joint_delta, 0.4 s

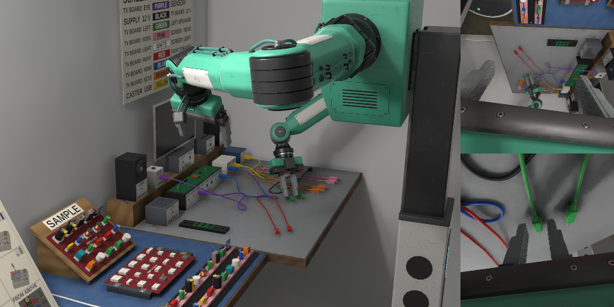R joints 18 61 -59 93 87 -66 -113, 347 -359 24, -32 38 -87, -77 -64 0, 26. L joints 44 91 -52 133 109 -63 -61, 377 307 389, 3 -51 -86, 99 -11 9, 110. Torso joints 848. Base. Camera -226 1705 803, 34 -89 -29, -93 -36 1

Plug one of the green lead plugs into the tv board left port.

R507498486495501508499500 L500500500500501500500500 B500500500
